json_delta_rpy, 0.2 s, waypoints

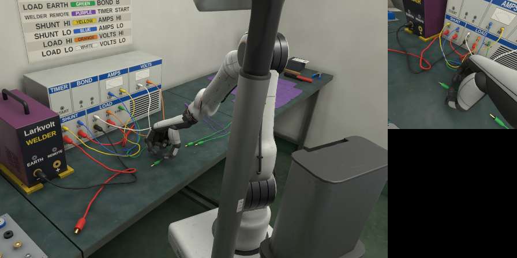R 487 87 22, -17 26 -95, 84 55 0, 9, tips 25 45 154, 25 89 157, 9 62 105, -14 57 94, -30 56 85. Base. Camera -440 486 717, 75 -44 -49, -47 -88 8

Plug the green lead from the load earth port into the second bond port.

{"arm": {"position": {"x": -8.5, "y": 14.5, "z": -12.6}, "rotation": {"roll": 0.0, "pitch": -0.1, "yaw": 0.0}, "grip": 0.06, "thumb": {"thumb_x": 0.0, "thumb_y": 0.1, "thumb_z": 0.0}, "index": {"index_x": -0.3, "index_y": -0.6, "index_z": -0.8}, "middle": {"middle_x": -0.1, "middle_y": 0.1, "middle_z": 0.2}, "ring": {"ring_x": 0.0, "ring_y": 0.0, "ring_z": -0.2}, "little": {"little_x": -0.1, "little_y": 0.2, "little_z": 0.2}}}
